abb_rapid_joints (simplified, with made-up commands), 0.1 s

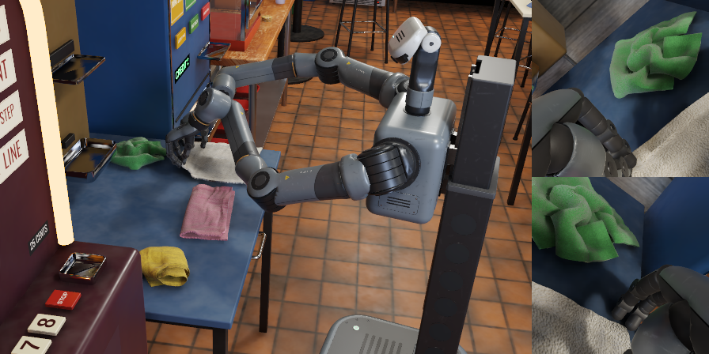R joints 90 46 -104 48 -78 42 -156, 765 -191 777, -4 0 -100, 100 -2 -4, 46, tips 17 15 123, 26 78 124, 6 78 124, -15 78 121. L joints 63 13 -43 71 21 -91 62, 707 8 820, -3 1 -100, -97 -23 2, 0, tips 14 -43 123, 24 -48 124, 6 -50 125, -13 -48 121. Torso joints 472. Base. Camera -99 1521 1705, 29 -83 -48, -94 -35 3
T_ROB_R: MoveAbsJ [90.5,45.6,-103.6,48.2,-77.7,42.2,-155.9], v10, fine, tool0;
T_ROB_R: g_MoveTo 46.3;
T_ROB_R: Set_thumb [17.0,15.1,123.2];
T_ROB_R: Set_index [26.4,78.1,124.3];
T_ROB_R: Set_middle [5.6,77.6,124.0];
T_ROB_R: Set_ring [-15.4,78.3,120.7];
T_ROB_L: MoveAbsJ [63.2,13.4,-42.7,70.9,20.7,-91.0,61.7], v10, fine, tool0;
T_ROB_L: g_MoveTo 0.0;
T_ROB_L: Set_thumb [14.2,-42.9,123.0];
T_ROB_L: Set_index [23.5,-47.6,123.7];
T_ROB_L: Set_middle [5.6,-50.3,124.9];
T_ROB_L: Set_ring [-12.6,-47.7,121.0];
Set_torso [471.5];
Set_base [0.0,0.0,0.0];

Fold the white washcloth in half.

T_ROB_R: MoveAbsJ [90.3,45.6,-103.7,48.4,-77.8,42.0,-155.7], v20, fine, tool0;
T_ROB_R: g_MoveTo 40.6;
T_ROB_R: Set_thumb [17.0,20.1,123.2];
T_ROB_R: Set_index [26.4,73.1,124.3];
T_ROB_R: Set_middle [5.6,72.6,124.0];
T_ROB_R: Set_ring [-15.4,73.3,120.7];
T_ROB_L: MoveAbsJ [63.2,13.4,-42.8,70.7,20.7,-90.9,61.7], v10, fine, tool0;
T_ROB_L: Set_thumb [21.3,-74.7,106.5];
T_ROB_L: Set_index [21.9,-31.3,115.3];
T_ROB_L: Set_middle [5.6,-39.4,119.3];
T_ROB_L: Set_ring [-13.1,-47.9,121.3];
